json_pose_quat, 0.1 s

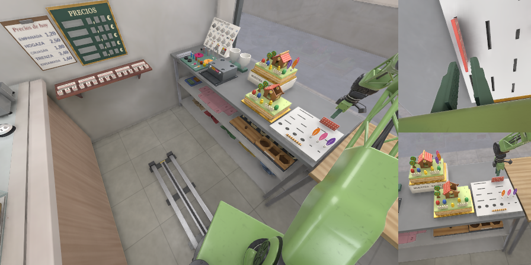R 990 -214 79, 1 0 -100, -90 44 -1, 20. Camera 6 230 761, 54 29 -79, 47 -88 0
{"arm": {"position": [0.990, -0.214, 0.079], "rotation": [0.002, -0.531, 0.848, -0.002], "gripper": 0.020}}

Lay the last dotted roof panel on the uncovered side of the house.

{"arm": {"position": [0.987, -0.224, 0.065], "rotation": [0.002, -0.523, 0.852, -0.001]}}
